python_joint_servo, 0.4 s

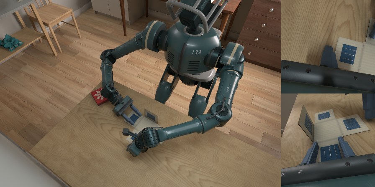R joints 43 51 -52 103 -69 54 -58, 454 -92 16, 8 87 -48, 100 -9 1, 55. L joints 83 11 -85 54 -76 66 -54, 598 -28 15, 5 -51 -86, -100 2 -7, 0. Torso joints 245. Base. Camera 884 242 878, -53 -36 -77, -53 85 -3
right.servo_j([0.757, 0.886, -0.902, 1.803, -1.198, 0.934, -1.015])
right.gripper.move(0.055)
left.servo_j([1.447, 0.187, -1.488, 0.941, -1.328, 1.160, -0.938])
left.gripper.move(0.000)
torso.move(0.245)
base.move(0.000, 0.000, 0.000)

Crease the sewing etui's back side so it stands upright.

right.servo_j([0.756, 0.884, -0.914, 1.799, -1.217, 0.936, -1.014])
left.servo_j([1.444, 0.216, -1.495, 1.013, -1.340, 1.145, -0.902])
